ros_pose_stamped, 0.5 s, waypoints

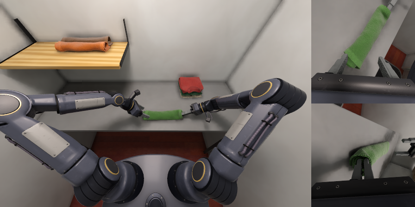R 439 -193 841, 0 83 -56, -24 55 80, 5. L 419 70 897, 17 -58 -80, -88 -46 15, 77. Base. Head 0 52. Camera 48 0 1467, 61 0 -79, 0 -100 0
right_pose: {position: {x: 0.4394, y: -0.1929, z: 0.8412}, orientation: {x: -0.107, y: 0.877, z: 0.465, w: 0.057}}
right_gripper: {position: 0.0046}
left_pose: {position: {x: 0.4192, y: 0.0702, z: 0.8973}, orientation: {x: 0.824, y: -0.471, z: 0.227, w: 0.220}}
left_gripper: {position: 0.0767}
base: {forward: 0.0000, left: 0.0000, turn_left: 0.000}
head: {pan: 0.000, tilt: 0.908}

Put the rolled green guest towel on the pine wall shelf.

right_pose: {position: {x: 0.4393, y: -0.1933, z: 0.8412}, orientation: {x: -0.106, y: 0.877, z: 0.464, w: 0.057}}
right_gripper: {position: 0.0000}
left_pose: {position: {x: 0.4078, y: 0.0319, z: 0.8886}, orientation: {x: 0.674, y: -0.699, z: 0.231, w: -0.050}}
left_gripper: {position: 0.0818}
base: {forward: 0.0000, left: 0.0001, turn_left: 0.000}
head: {pan: 0.002, tilt: 0.906}
